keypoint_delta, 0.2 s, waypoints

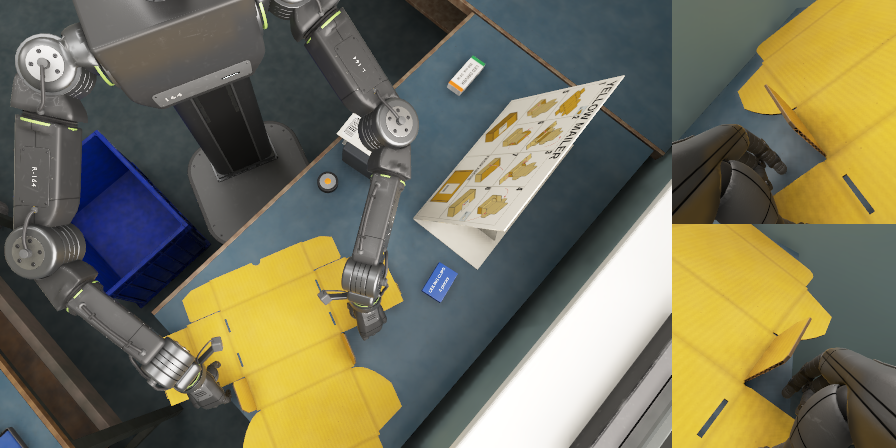R -237 1023 -69, 3 97 24, 38 21 -90, 33, tips 13 8 105, 12 71 105, 5 36 62, -8 34 56, -18 33 50. L 53 1026 58, -19 97 13, -42 -20 89, 33, tips 13 -8 104, 12 -70 105, 5 -37 63, -8 -34 55, -18 -33 50. Base. Camera 1045, 1 96 26, 100 -1 0

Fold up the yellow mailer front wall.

R493504515502501493498498501t500501500i500500500m500500499r500500499l500500500 L493503513498499504502500495t500500500i500500500m500500500r499500500l500500500 B500500500
